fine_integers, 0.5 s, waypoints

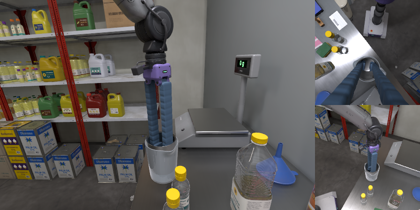R 739 -93 104, 0 -1 -100, 0 100 -1, 24. Camera 440 -451 427, 60 74 -30, 76 -64 -6
73904,-9284,10355,-23,31389,-116,2358

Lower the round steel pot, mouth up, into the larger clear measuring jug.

73888,-9314,10006,-25,31407,-118,36
